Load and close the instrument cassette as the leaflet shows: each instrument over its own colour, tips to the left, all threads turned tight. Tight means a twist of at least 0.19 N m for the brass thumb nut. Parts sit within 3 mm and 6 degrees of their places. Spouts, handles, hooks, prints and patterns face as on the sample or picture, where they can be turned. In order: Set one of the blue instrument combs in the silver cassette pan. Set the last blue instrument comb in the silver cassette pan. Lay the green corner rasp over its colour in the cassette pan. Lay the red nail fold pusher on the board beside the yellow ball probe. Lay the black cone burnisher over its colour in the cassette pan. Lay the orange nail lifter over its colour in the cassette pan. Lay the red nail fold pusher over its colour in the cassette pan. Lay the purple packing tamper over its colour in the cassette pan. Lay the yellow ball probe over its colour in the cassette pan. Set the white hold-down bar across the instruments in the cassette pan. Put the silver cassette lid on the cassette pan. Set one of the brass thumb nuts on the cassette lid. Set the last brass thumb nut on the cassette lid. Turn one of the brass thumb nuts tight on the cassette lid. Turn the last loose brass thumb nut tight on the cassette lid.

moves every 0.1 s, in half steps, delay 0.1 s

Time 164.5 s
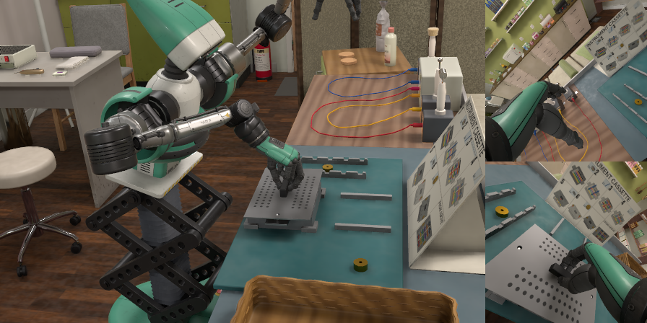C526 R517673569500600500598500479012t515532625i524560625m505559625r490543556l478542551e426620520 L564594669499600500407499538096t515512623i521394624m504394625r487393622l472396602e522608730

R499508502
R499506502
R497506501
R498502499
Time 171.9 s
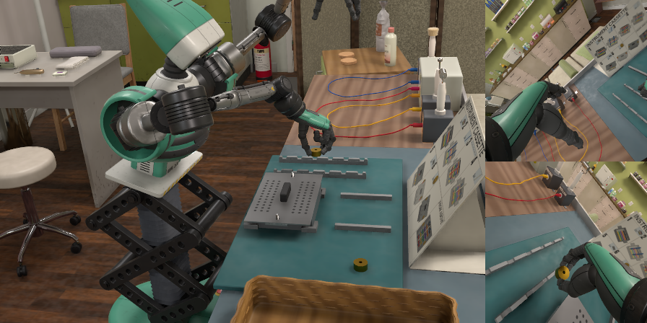C526 R539670608501600499596499528023t515527624i524565626m506564625r490541557l479540552e463610535 L564594669499600500407499538096t515512623i521394624m504394625r487393622l472396602e522608731

R435506445499438502500
R446514455501446503500
R462516469501464503500
R479512482501478503500
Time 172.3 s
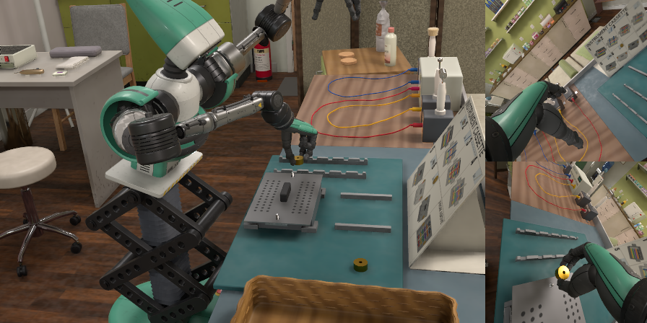C526 R527670597502600499576499565023t515527624i524565626m506564625r490542556l478541551e447619524 L564594669499600500407499538096t515512623i521394624m504394625r487393622l472396602e522608731

R490508492499490502500
R497504497
hold
hold
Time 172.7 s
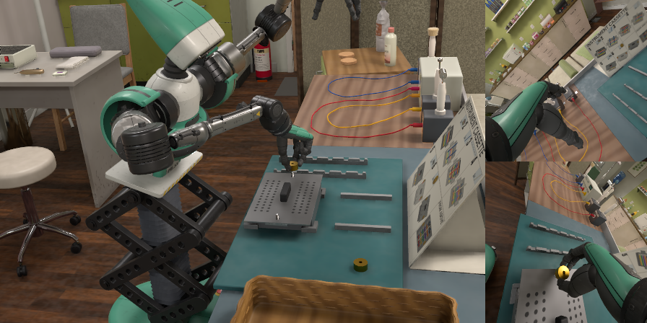C526 R524672595501600499569499572023t515527624i524565626m506564625r490542556l478541551e444622522 L564594669499600500407499538096t515512623i521394624m504394625r487393622l472396602e522608731

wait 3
R500500500
R498504499
R498506499
R496508499e496496499
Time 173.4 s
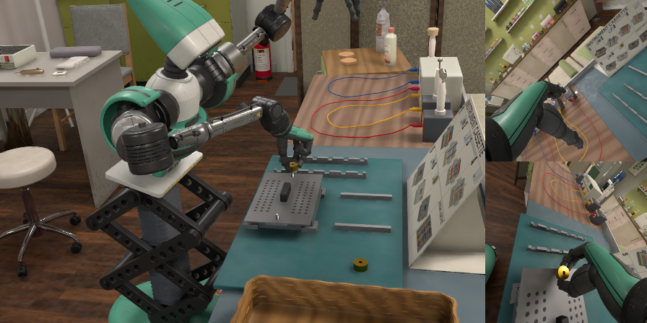C526 R524673595501600499569500572023t515527624i524565626m506564625r490542556l478541551e444622522 L564594669499600500407499538096t515512623i521394624m504394625r487393622l472396602e522608731

R498510499
R498510499
R500510500
R498510499
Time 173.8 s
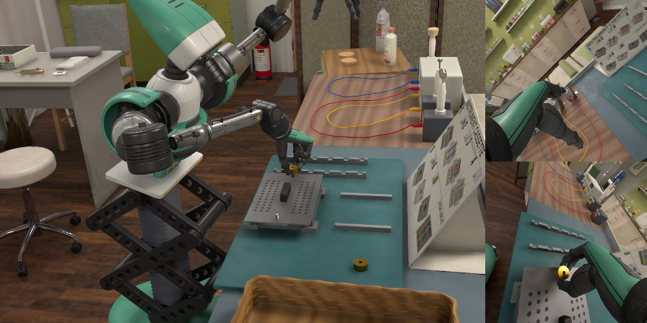C526 R523675595501600500569500572023t515527624i524565626m506564625r490542556l478541551e444622522 L564594669499600500407499538096t515512623i521394624m504394625r487393622l472396602e522608730

R499508502
R500506500
Rt503513497i498491498r500501499
hold
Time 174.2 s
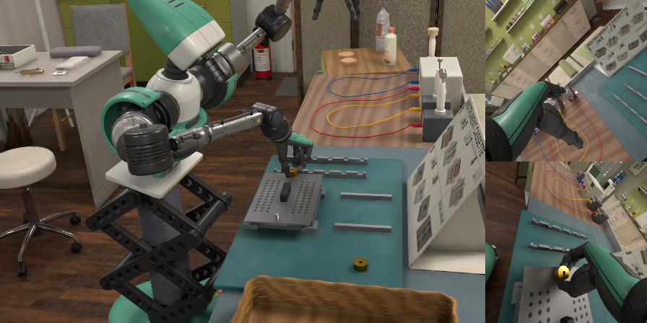C526 R523677595501600500569500572022t515527624i524565626m506564625r490542556l478541551e444623522 L564594669499600500407499538096t515512623i521394624m504394625r487393622l472396602e522608730

hold
R498502499501500498500t501507499i499496499m500497499
Rt499500500i501500500m500500501r500499500
Rt499499500i500501500m500501500
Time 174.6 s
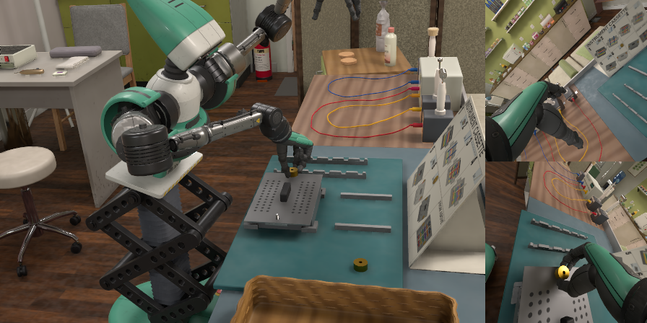C526 R524677595502600500569499572023t516527624i524565626m506564625r490543556l478541551e444623522 L564594669499600500407499538096t515512623i521394624m504394625r487393622l472396602e522608730

Rt500498500i500501500m500502500
Rt500498500i500502500
R500500500t500497500i500503500m500503500
Rt500496500i500506499m500506500r500499502l501498502
Rt500497500i499504499r500499506l501498505
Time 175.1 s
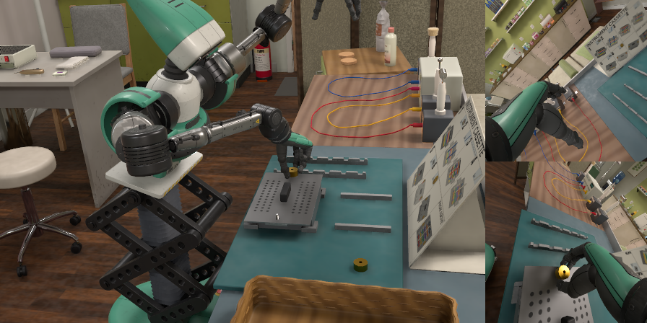C526 R523677595502600500569499572029t515524624i524569626m507567625r490542556l478541551e444623522 L564594669499600500407499538096t515512623i521394624m504394625r487393622l472396602e522608730

Rr500499505l500499504
R500492500l500500506
R501482496r500501504
R505472481l501500504
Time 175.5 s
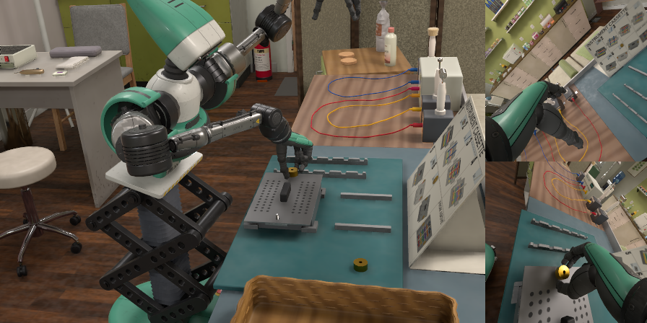C526 R523677595502600500569499572036t515521624i524573625m507572625r490540561l478539556e444623522 L564594669499600500407499538096t515512623i521394624m504394625r487393622l472396602e522608730

R511466457500502500500r500500502
R521468429500504500500t500498500i500502500m500502500r500500502
R528476404500506500500r500499501
R532488386500506500500r500499501e475508493
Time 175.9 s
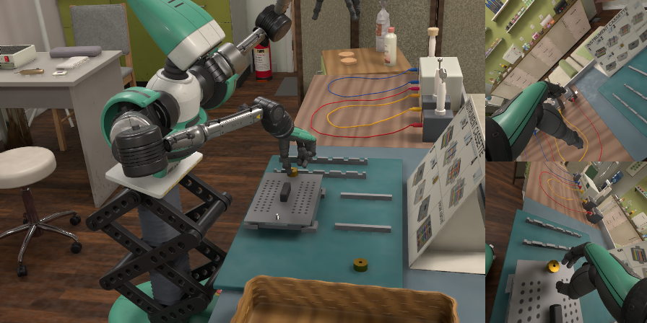C526 R526670587502600500570498571037t515521624i524573625m507573625r490541565l479539560e441623521 L564594669499600500407499538096t515512623i521394624m504394625r487393622l472396602e522608730

R534494376500506500500
R537498373500508500500
R538500371499508502500
R538500371499508502500
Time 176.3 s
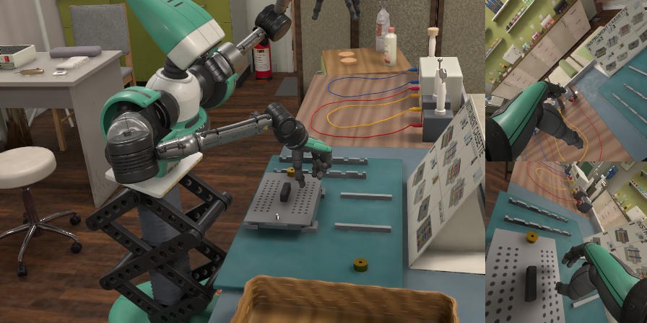C526 R533669563502600501573498568040t515519624i524574625m507574625r490540566l479539560e437626519 L564594669499600500407499538096t515512623i521394624m504394625r487393622l472396602e522608731

R538498371498506499500e522500504
R537500373498506499500
R538498371498506499500
R535502374500508500500
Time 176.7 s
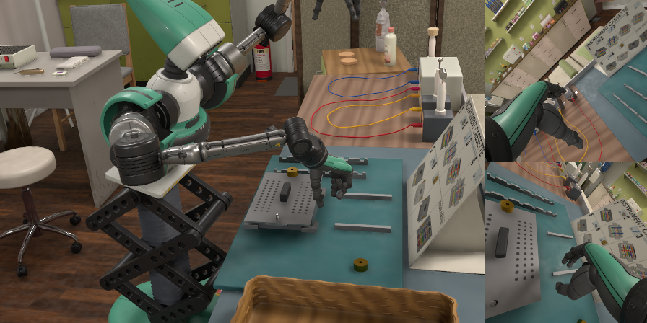C526 R540668537502600501576498565040t515519624i524574625m507574625r490540566l479539560e440627520 L564594669499600500407499538096t515512623i521394624m504394625r487393622l472396602e522608731

R536504377498508499500
R531512390497506501500
R529524406497506501500
R521536431
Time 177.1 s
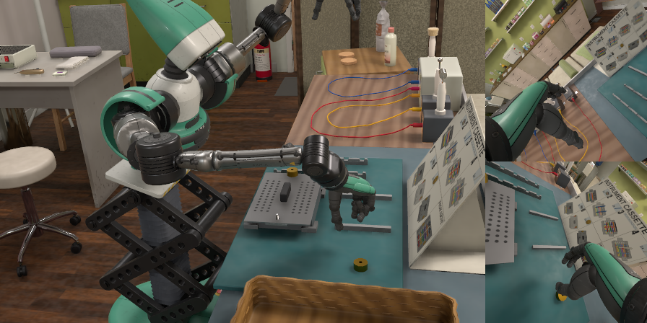C526 R547669513502600501579498561040t515519624i524574625m507574625r490540566l479539560e452629524 L564594669499600500407499538096t515512623i521394624m504394625r487393622l472396602e522608731

R514544454498504499500
R507540475
R504528489
R501516496
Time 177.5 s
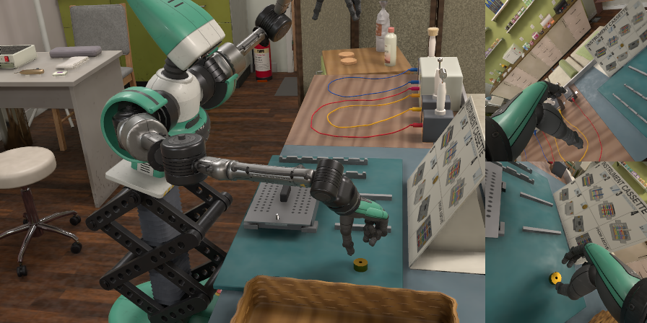C526 R551677502502600500581498559040t515519624i524574625m507574625r490540566l479539560e462633528 L564594669499600500407499538096t515512623i521394624m504394625r487393622l472396602e522608731

hold
R500502500
hold
hold
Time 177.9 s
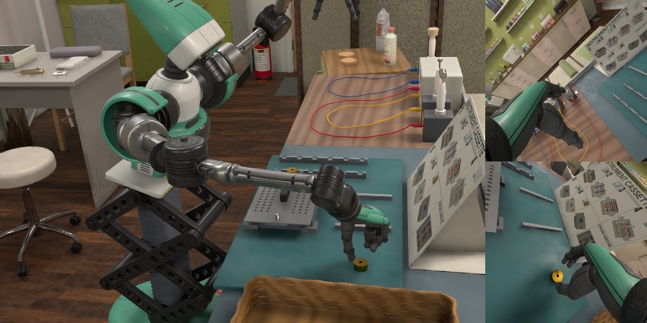C526 R551679502502600500581498559040t515519624i524574625m507574625r490540566l479539560e463634529 L564594669499600500407499538096t515512623i521394624m504394625r487393622l472396602e522608731

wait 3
R498508499
R498516499
R499526497
R501528498e504506501
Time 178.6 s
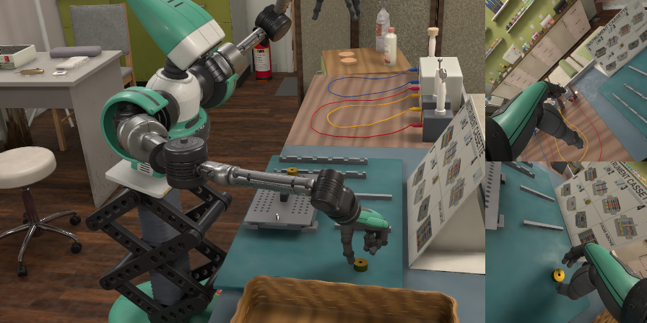C526 R551681502502600500581499559040t515519624i524574625m507574625r490540566l479539560e462635528 L564594669499600500407499538096t515512623i521394624m504394625r487393622l472396602e522608731

R501526498
R500518500t500503500i500498500m500497500
R500510500t500505500i500496500m500495500
R500506500t500505500i500496500
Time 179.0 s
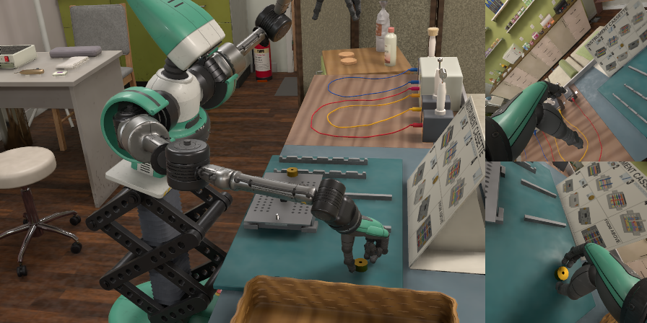C526 R551686501502600500581498559037t515521624i524573625m507573625r490540566l479539560e463636529 L564594669499600500407499538096t515512623i521394624m504394625r487393622l472396602e522608730

Rt500505500i500496500m500495500
Rt500504500i500496500m500495500
Rt500504500i500496500m500495500
Rt500501500i500496500m500495500
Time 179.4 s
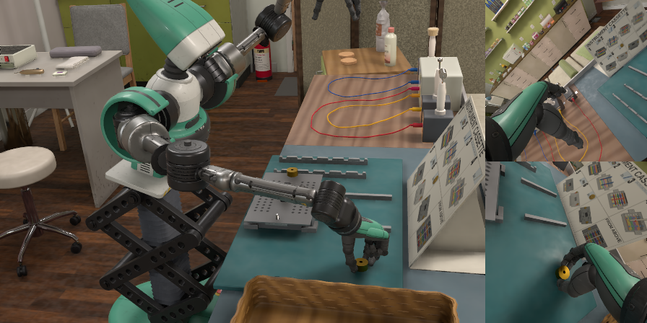C526 R551687501502600500581498559026t515526624i524568625m507567625r490540566l479539560e463637529 L564594669499600500407499538096t515512623i521394624m504394625r487393622l472396602e522608730

Rt500499500i500496500m500501500
Rt500505499i500499500m500498499
Rt501512497i500498499m500496498r500501498l500500498
R498492499t501513497m499495498r500500497
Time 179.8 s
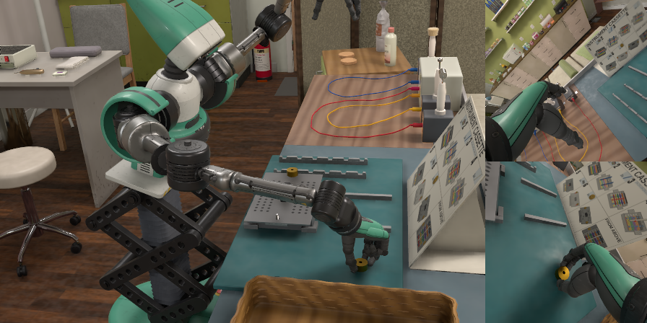C526 R551687501502600500581498559026t515525625i524566625m507566625r490540566l479539560e463637529 L564594669499600500407499538096t515512623i521394624m504394625r487393622l472396602e522608730

R498480499t501509498i499497499r500500497l501500497
R497460503t501509498i499495499r500500497
R495442507500498500500m500495498r500500497l501501498
R483432517500492500500t500510498r500500497l500500498
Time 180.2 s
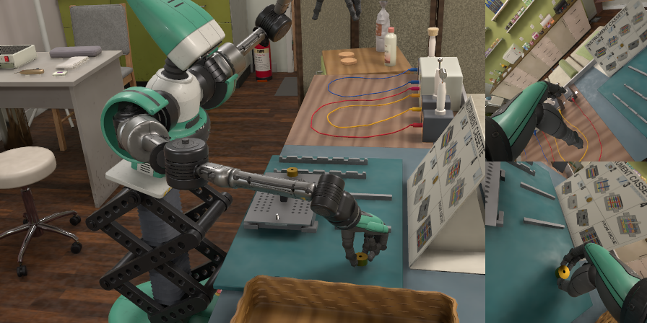C526 R551682501502600500581498559023t515528624i524567625m506565625r490540562l479540556e462635528 L564594669499600500407499538096t515512623i521394624m504394625r487393622l472396602e522608730

R464434534500482500500t500511497i499494498m500494498r500500497l500500498
R442446554500472500500t501513497l500500498e427472467
R425462573500464500500m500493498r500501497l500501498
R411478587502458501500t501514497i499493499l500501498
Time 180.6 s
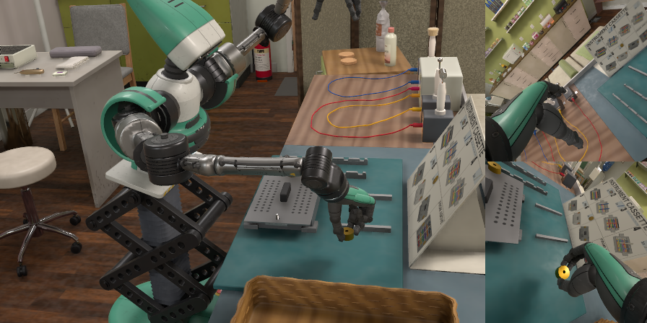C526 R543670509502600499572499570023t515528624i523567625m506565625r490540559l479540554e454630524 L564594669499600500407499538096t515512623i521394624m504394625r487393622l472396602e522608730

R404490595502452501500l500501498
R402498594502452501500e421502482
R405502591501454503500t501513496r499501499l500501499
R415504584501458503500
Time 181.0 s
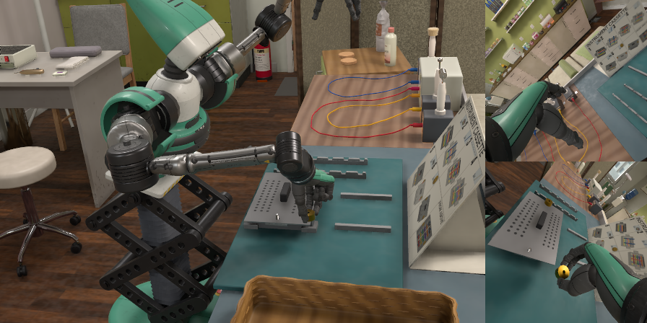C526 R524669528503600499547499588022t515528625i523567626m506565625r490541557l478541552e436630519 L564594669499600500407499538096t515512623i521394624m504394625r487393622l472396602e522608731

R428512570502464501500
R448516551502474501500r500502499
R468514531502484501500
R486508516501492503500
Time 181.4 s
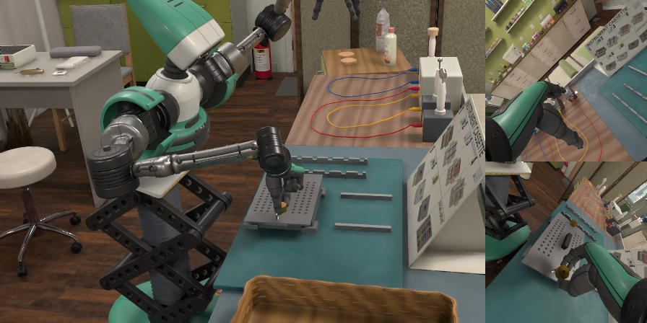C526 R511671540503600500526500596022t515528624i523567626m506565625r490543556l478542551e426632518 L564594669499600500407499538096t515512623i521394624m504394625r487393622l472396602e522608731

R495504507
R499502504502498501500
hold
hold
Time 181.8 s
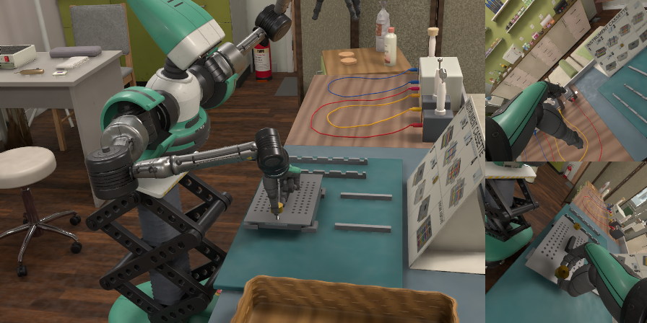C526 R510672542502600500524499597022t515528624i523567626m506565625r490543555l478542551e425632518 L564594669499600500407499538096t515512623i521394624m504394625r487393622l472396602e522608731

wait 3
R500500500
R500504500
R500508500
R500510500
R500510500
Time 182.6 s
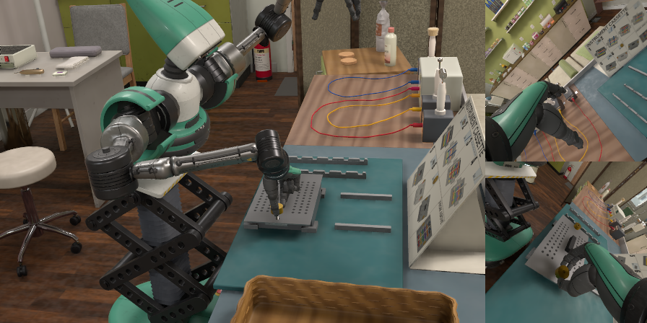C526 R510673542502600501524499597022t515528624i523567626m506565625r490543555l478542551e425632518 L564594669499600500407499538096t515512623i521394624m504394625r487393622l472396602e522608731

R498510499t500513497i499492498
R498510499
R500510500
R500508500
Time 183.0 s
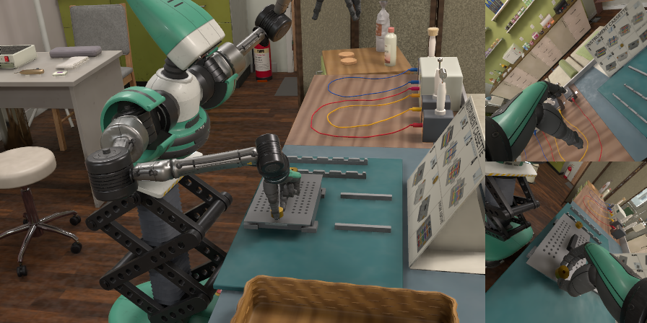C526 R510675541502600501524499597022t515528624i523566625m506565625r490543555l478542551e425633518 L564594669499600500407499538096t515512623i521394624m504394625r487393622l472396602e522608731

hold
R500502500
hold
hold
R500500500500540500500t501516495i499492497m500492497
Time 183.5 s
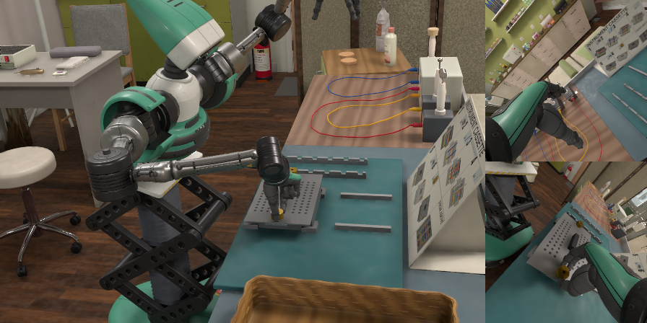C526 R510676542502600501524499597022t514528624i524566625m506565625r490543555l478542551e425633518 L564594669499600500407499538096t515512623i521394624m504394625r487393622l472396602e522608731

R497498501500578500500t502521493i499489496m500490496
R497498501500600500500t502522493
R497498501500604500500t502523493i498488497m500489496
R497498501500604500500
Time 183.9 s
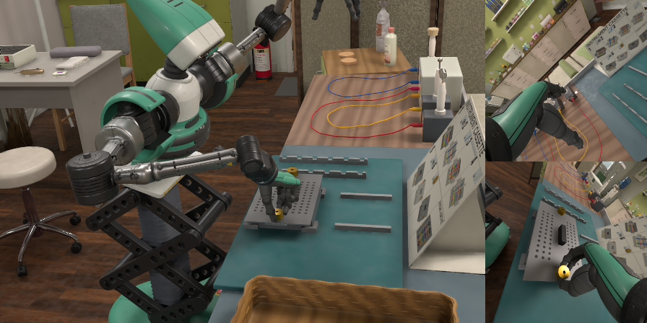C526 R510676541501600500568499573021t514528624i524566625m506564625r490543555l478542551e414635518 L564594669499600500407499538096t515512623i521394624m504394625r487393622l472396602e522608731

R497498501501604498500t503523493
R497498501501604498500t504523493
R497498501500604500500
R499498502500604500500
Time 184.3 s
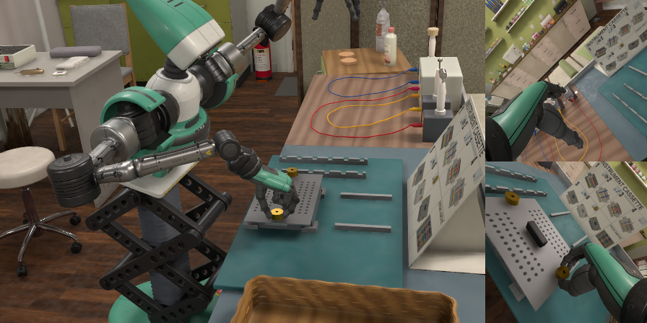C526 R509677541501600500599499510021t513529624i524566625m507564625r490543555l478542551e403636520 L564594669499600500407499538096t515512623i521394624m504394625r487393622l472396602e522608731

R499498502498606499500
R499498502498606499500e563484484
R500498500500606500500
R500498500500604500500e600472489
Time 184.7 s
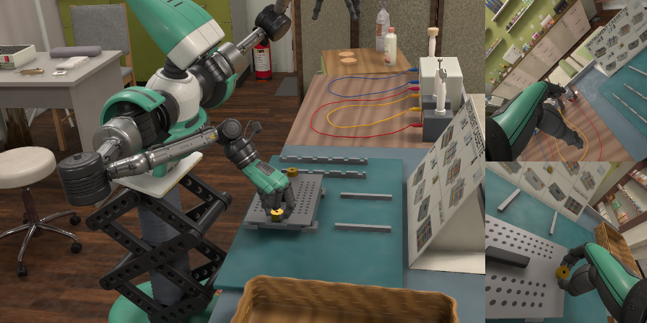C526 R509677541500600500581500442021t514528624i524566625m507564625r490543555l478542551e409635519 L564594669499600501407499538096t515512623i521394624m504394625r487393622l472396602e522608731

R500498500499606502500t503517495i499491497m499492497
R499498502499606504500t501506498i500497499m500497499
R501498503499592502500t499500500i500501500m500501500
R499498502497520501500t500499500i500502500m500502500e528488506
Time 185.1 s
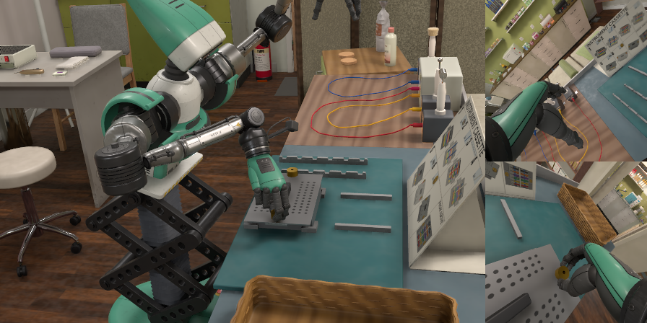C526 R509677542500600501523501403023t513527624i524566625m506564625r490543555l478542551e430631518 L564594669499600500407499538096t515512623i521394624m504394625r487393622l472396602e522608730

R500498500497440501500t501499500i500503500m500502500
R498498499499394502500t501499500i500503500m500502500
R498502499500382500500t501495500i500505500m501506500r500499501l500499501
R501500498500382500500t501495500m500506500r500499502l500500503
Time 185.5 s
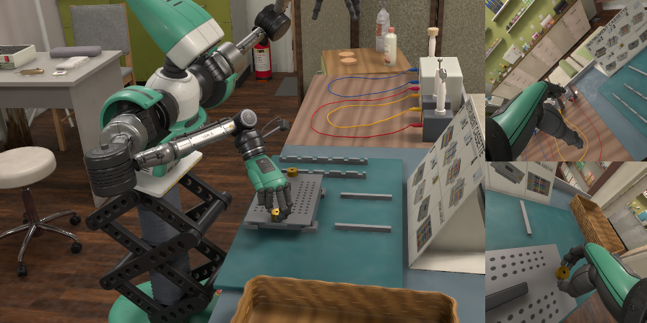C526 R509677542499600500558501418028t513525625i524569625m506567625r490543555l478542551e424631518 L564594669499600500407499538096t515512623i521394624m504394625r487393622l472396602e522608731

R503500499500382500500m500504500r500498506l500499504
R500498500501386498500t501499500r500499504l501497504
R500498500501390498500r500499506l501498505
R501498498501392498500r500499505
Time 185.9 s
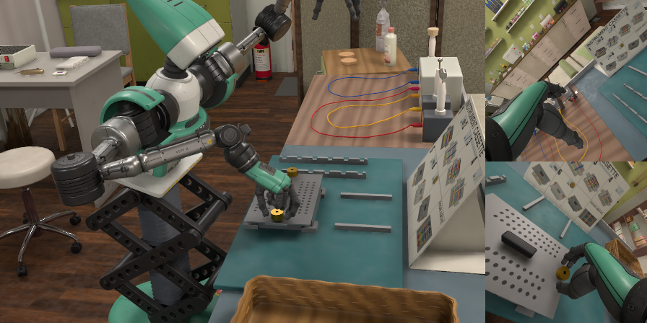C526 R509677542500600499599500485036t514521625i524572625m506572626r490541561l478539556e406635520 L564594669499600500407499538096t515512623i521394624m504394625r487393622l472396602e522608731

R503498499501392498500
R503498499503390499500l500500502
R501498503502386501500r500500501
R501500503502382501500e580482484
